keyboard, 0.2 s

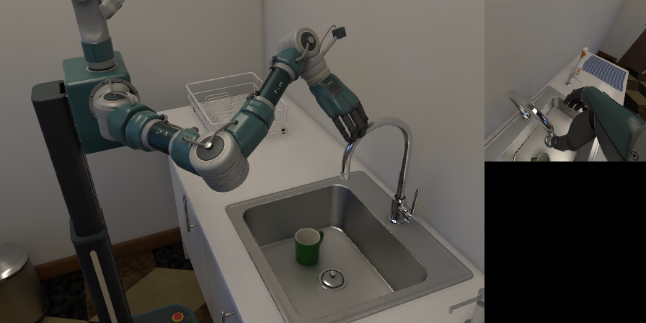R 224 523 972, 25 91 33, 56 14 -81, 70, tips 15 4 125, 21 89 126, 4 89 125, -13 89 122, -28 92 108. Camera 1818, -3 54 84, 100 6 0

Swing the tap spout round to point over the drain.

esc
